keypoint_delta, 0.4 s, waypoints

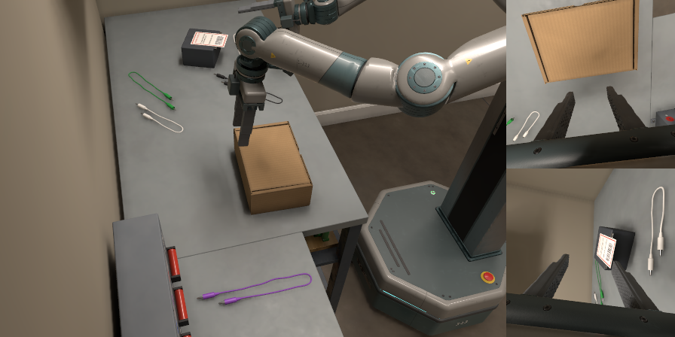R -18 831 1383, -96 26 15, 25 97 -4, 80. L -25 801 842, -14 99 -3, 20 0 -98, 60. Base. Camera 983, 0 74 67, 100 -1 0

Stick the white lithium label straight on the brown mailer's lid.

R461564507514553495486448500 L500500499494499530506499472 B500500500
